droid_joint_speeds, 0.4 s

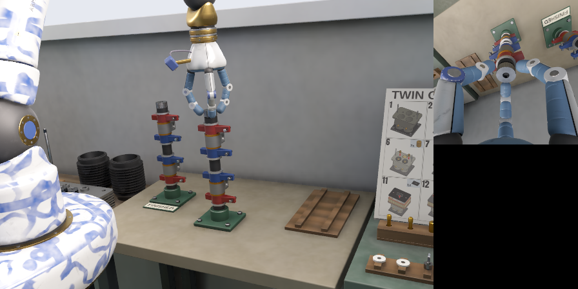R joints -30 23 -39 98 15 65 -65, 508 -4 1060, 0 -1 -100, 62 79 -1, 36, tips 0 -26 146, 23 13 147, -23 13 147. Torso joints 560. Base. Camera -173 -727 1268, 66 69 -28, 70 -71 -9

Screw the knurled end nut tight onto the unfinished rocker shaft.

[0.15, -0.04, 0.20, 0.00, -0.09, -0.01, -0.77, 0.74, 0.000, 0.000, 0.000, 0.000, 0.000, 0.000, 0.000, 0.000, 0.000, 0.000, 0.000, 0.000, 0.000]
